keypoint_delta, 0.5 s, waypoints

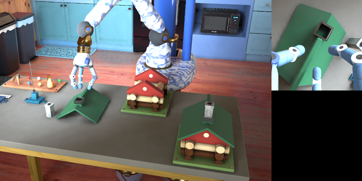R -242 591 1245, -7 93 -35, -98 0 19, 51, tips 0 -34 146, 28 17 147, -29 17 147. Base. Camera 710, 0 44 90, 100 0 0

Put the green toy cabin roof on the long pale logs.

R501520500490499502510499498t500506500i494497500m506496500 B500500500
